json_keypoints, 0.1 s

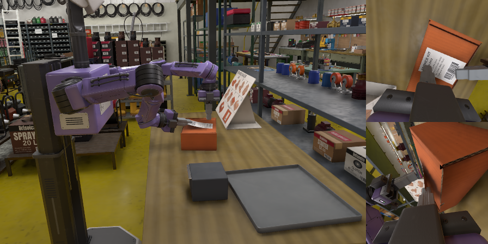R 491 41 102, 90 37 -22, -25 4 -97, 0. L 586 47 123, -1 -10 -99, -100 -3 2, 0. Base. Camera 427 -1260 486, 3 96 -28, 100 -4 -3
{"right": {"points": [383.2, -3.5, 128.3, 493.7, 41.1, 111.2, 488.6, 41.8, 91.8]}, "left": {"points": [588.0, 59.0, 241.9, 576.5, 46.2, 122.7, 596.5, 46.9, 122.4]}, "base": [0.0, 0.0, 0.000]}

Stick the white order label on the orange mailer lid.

{"right": {"points": [383.3, -3.7, 128.5, 493.8, 40.9, 111.4, 488.6, 41.7, 91.9]}, "left": {"points": [588.2, 59.2, 231.7, 576.6, 46.3, 112.5, 596.6, 46.9, 112.2]}}
